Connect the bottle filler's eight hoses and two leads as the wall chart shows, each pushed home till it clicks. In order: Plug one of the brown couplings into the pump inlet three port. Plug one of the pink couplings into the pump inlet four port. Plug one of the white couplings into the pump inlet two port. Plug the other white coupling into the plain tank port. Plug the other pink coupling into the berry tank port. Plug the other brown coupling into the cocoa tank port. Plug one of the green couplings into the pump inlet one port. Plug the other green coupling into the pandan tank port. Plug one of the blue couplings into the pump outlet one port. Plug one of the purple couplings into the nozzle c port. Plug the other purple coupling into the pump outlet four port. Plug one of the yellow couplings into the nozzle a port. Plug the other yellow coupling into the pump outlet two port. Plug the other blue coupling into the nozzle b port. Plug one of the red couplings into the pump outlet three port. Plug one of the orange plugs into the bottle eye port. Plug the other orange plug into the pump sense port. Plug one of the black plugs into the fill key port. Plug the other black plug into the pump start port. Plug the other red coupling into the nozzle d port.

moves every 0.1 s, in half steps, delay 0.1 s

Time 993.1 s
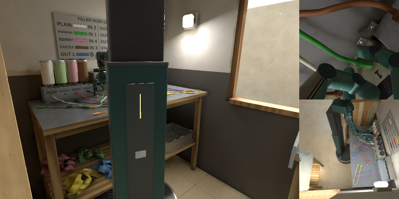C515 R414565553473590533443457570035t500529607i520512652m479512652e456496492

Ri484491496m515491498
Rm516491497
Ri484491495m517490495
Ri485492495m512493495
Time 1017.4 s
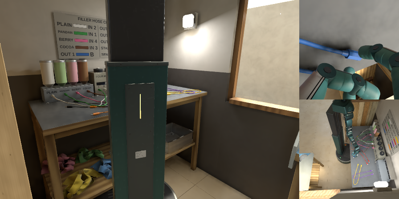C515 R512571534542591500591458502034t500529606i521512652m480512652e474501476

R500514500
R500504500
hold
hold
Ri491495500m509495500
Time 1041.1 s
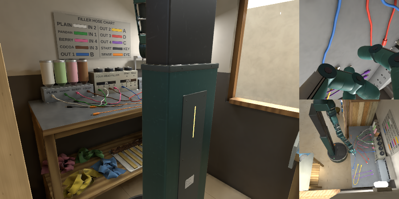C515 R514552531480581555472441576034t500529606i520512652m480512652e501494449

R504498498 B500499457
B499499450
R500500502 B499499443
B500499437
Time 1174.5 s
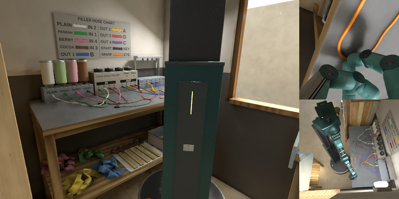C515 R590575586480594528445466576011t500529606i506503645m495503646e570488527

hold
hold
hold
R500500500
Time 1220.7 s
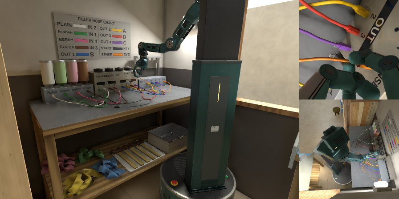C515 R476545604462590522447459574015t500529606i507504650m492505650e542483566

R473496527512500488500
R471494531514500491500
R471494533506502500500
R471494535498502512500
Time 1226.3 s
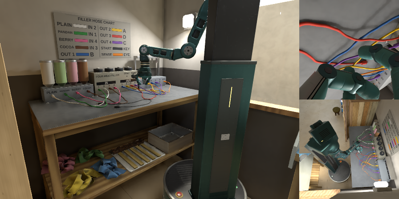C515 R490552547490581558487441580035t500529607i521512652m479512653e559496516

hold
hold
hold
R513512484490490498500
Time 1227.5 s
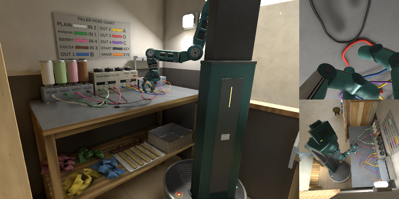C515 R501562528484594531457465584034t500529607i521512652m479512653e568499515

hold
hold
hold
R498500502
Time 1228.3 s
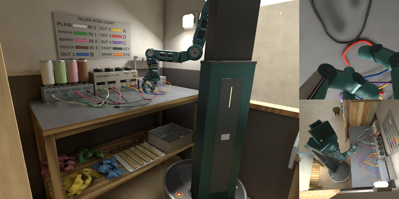C515 R501562528484594530457466584034t500529607i521512652m479512653e568498515

R508532490
R510540490
R508542490
R504536494
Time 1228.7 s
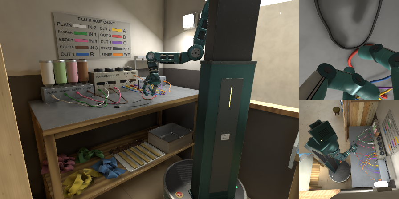C515 R503567526485594530457466584035t500529607i521512652m479512653e569499514

R502528498
R500514500
R500504500
hold
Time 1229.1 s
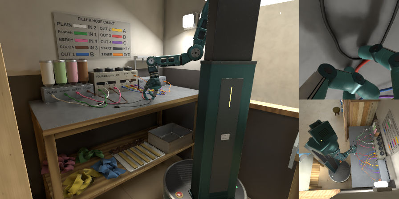C515 R503574526485594530457466584035t500529607i521512652m479512653e569499514

hold
hold
hold
Ri485491498m516491497
Ri477487488m523487487
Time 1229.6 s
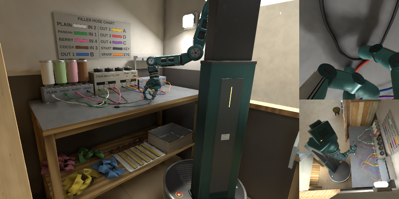C515 R503574526484594530457466584034t500529607i520512652m480512653e569499514

Ri477487486m523487486
Ri482490486m517490486
hold
hold
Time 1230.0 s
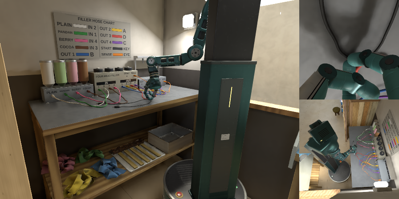C515 R503574526484594530457466584011t500529607i506503646m495503646e569499514

hold
Rt500500499
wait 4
R508506502
R518510505500496500500
R544508510500490500500t500500501
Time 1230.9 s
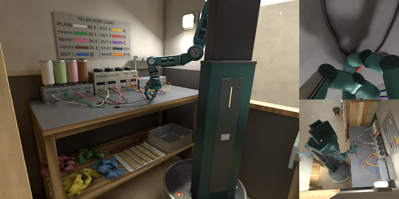C515 R504574526484594530457466584011t500529606i506503646m495503646e569499514

R570506515500486500500
R583506519500484498500
R585506527502484498500t500500499
R583506535502486498500
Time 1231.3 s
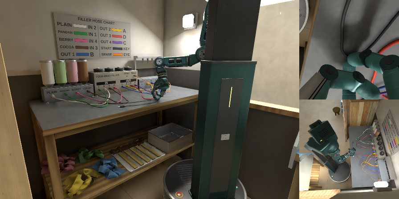C515 R517574529480594528449466579011t500529607i506503646m495503646e581501513

R578504543500490498500
R572504549500492498500t500500501
R568504553500494498500t500500501
R568504555502494498500
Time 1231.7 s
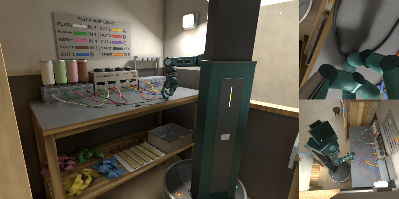C515 R533574538478594526443466574011t500529606i506503646m495503646e593501509

R568506555502494498500
R568504553500494498500
R568504553500494498500
R566504554502494498500
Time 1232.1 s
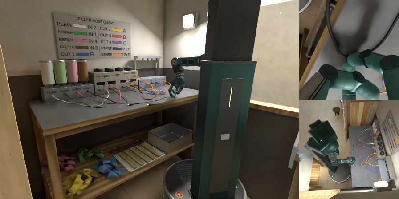C515 R547574550477594525439466572011t500529607i506503646m495503646e596500504

R566504554502496496500t500500499
R568504553502496496500
R566504552500494498500
R566504554500494498500t500500501
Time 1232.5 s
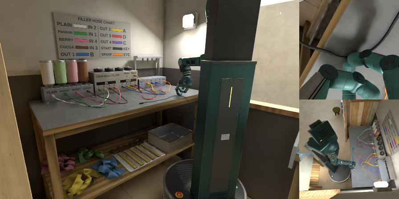C515 R561574560476594525436465569011t500529606i506503646m495503646e594500501

R566504554502494498500t500500501
R566504554502494498500
R568504555500494498500
R568504555500496496500
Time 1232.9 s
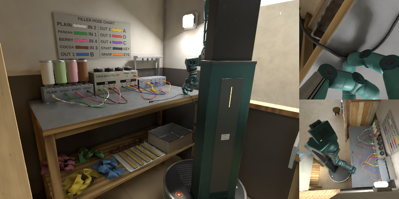C515 R574574572474594524433465566011t500529607i506503646m495503646e589501505

R566504554500496496500
R566504554500494498500
R566504554500494498500t500500499
R558504548500496498500
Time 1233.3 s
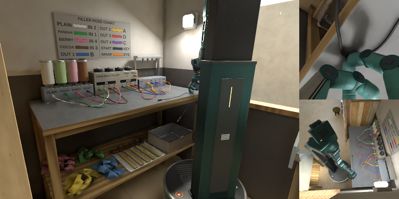C515 R588574583473594522430465563011t500529607i506503646m495503646e588501515

R547504538500496498500
R527504521t500500501
R510504508t500500501
hold
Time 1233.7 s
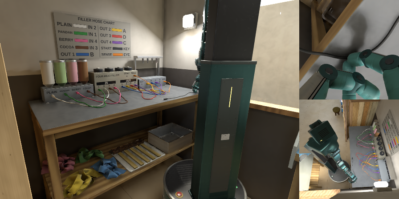C515 R596574589473594522429465561011t500529606i506503646m495503646e590500523

R502504502
hold
R502502502
R502498502
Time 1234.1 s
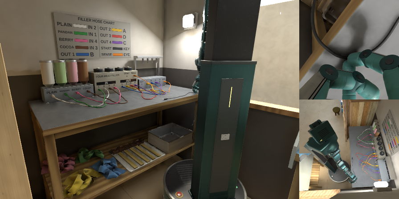C515 R596574589473594522429466561011t500529607i506503646m495503646e590500523

R500498502t500500499
hold
hold
hold
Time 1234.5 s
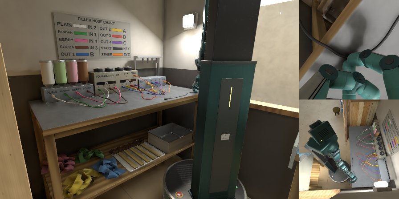C515 R596574589474594522429466561011t500529606i506503646m495503646e590500523

Rt500500501
Ri501501504m498501505
Ri515508506m485509506
Rm485508505
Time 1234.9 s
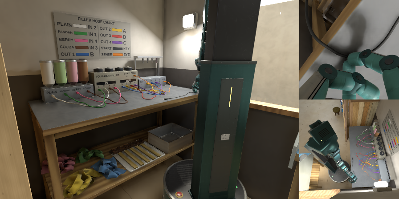C515 R596574589474594522429466561013t500529607i506504648m493504649e590500523

Rm488507503
hold
Rt500500499
hold
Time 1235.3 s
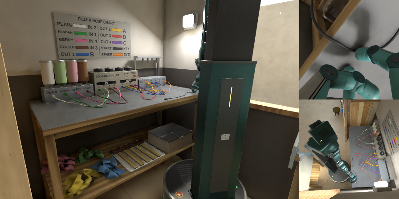C515 R596574589474594522429466561031t500529607i517510651m480511652e590500523

Rm498501501
hold
Rt500500501m497502501
hold
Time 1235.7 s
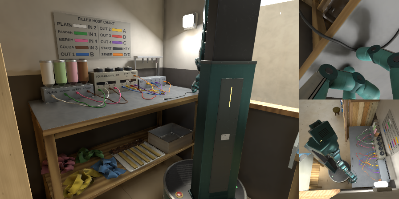C515 R596574589474594522429466561032t500529606i518510651m480512652e590500523

hold
hold
Rm499500500
Rm501499500
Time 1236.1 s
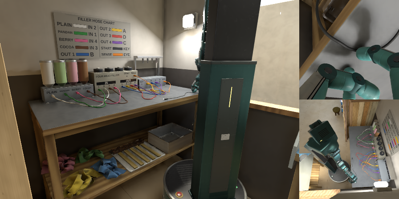C515 R596574589474594522429466561033t500530607i518510651m478513653e590500523

Rm502499500
Rm504498500
Rm504497499
Rm505497498
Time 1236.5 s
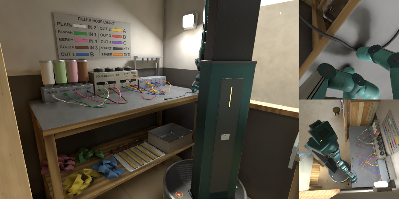C515 R596574589474594522429466561033t500529607i519511651m479512653e590500523

hold
Rm501499498
Rm498501500
Rm496502501
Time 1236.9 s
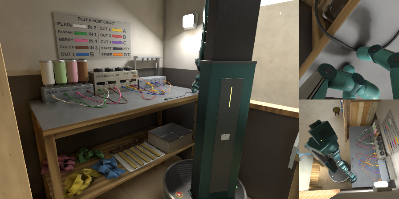C515 R596574589474594522429466561030t500530607i518511651m483510651e590500523

Rm497502502
hold
hold
hold
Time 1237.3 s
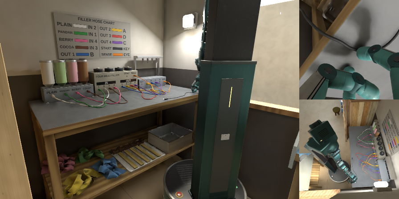C515 R596574589474594522429466561032t500529607i518511651m480511652e590500524

Rm499501500
hold
Rm498501500
Rm499500500
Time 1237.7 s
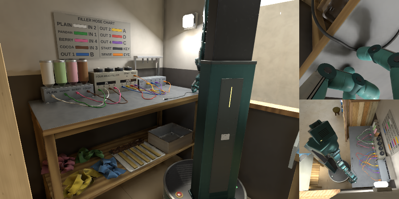C515 R596574589474594522429466561033t500530607i518511651m479512652e590500524

hold
Rm501500500
hold
hold
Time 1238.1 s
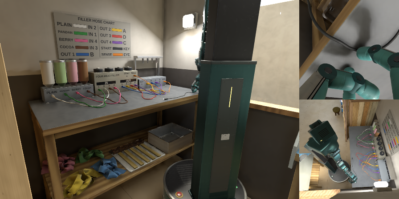C515 R596574589474594522429466561033t500529607i518511651m479512652e590500524

hold
hold
hold
hold
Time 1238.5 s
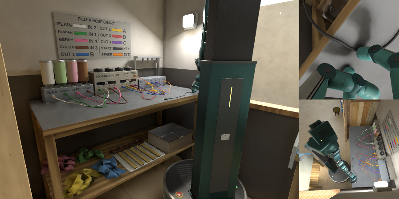C515 R596574589474594522429466561033t500530607i518511651m479512652e590500524

hold
hold
hold
hold
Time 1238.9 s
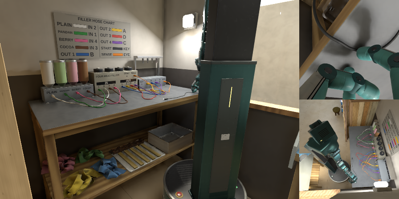C515 R596574589474594522429466561033t500529607i518511651m479512652e590500524

hold
hold
hold
hold
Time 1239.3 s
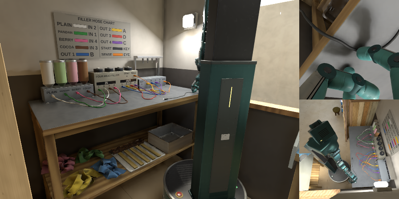C515 R596574589474594522429466561033t500529607i518511651m479512652e590500524

hold
hold
hold
hold
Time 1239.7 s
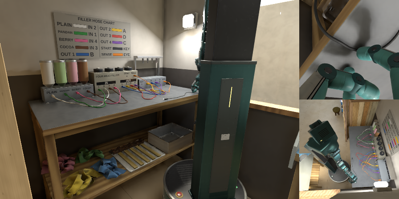C515 R596574589474594522429466561033t500530607i518511651m479512652e590500524

hold
hold
hold
hold
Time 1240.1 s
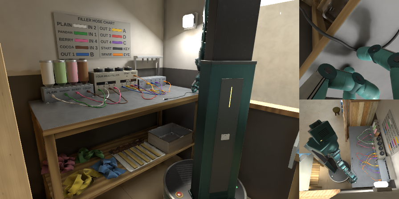C515 R596574589474594522429466561033t500529607i518511651m479512652e590500524

hold
hold
hold
hold
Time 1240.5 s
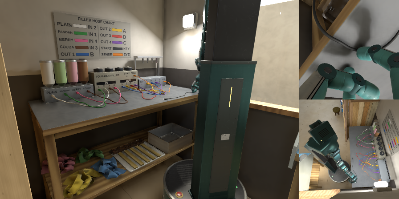C515 R596574589474594522429466561033t500530607i518511651m479512652e590500524

hold
hold
hold
hold
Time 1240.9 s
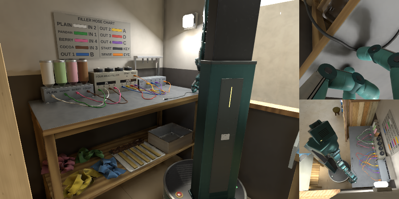C515 R596574589474594522429466561033t500529607i518511651m479512652e590500524

hold
hold
hold
hold
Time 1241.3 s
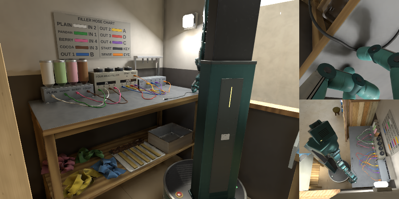C515 R596574589474594522429466561033t500530607i518511651m479512652e590500524

hold
hold
hold
hold
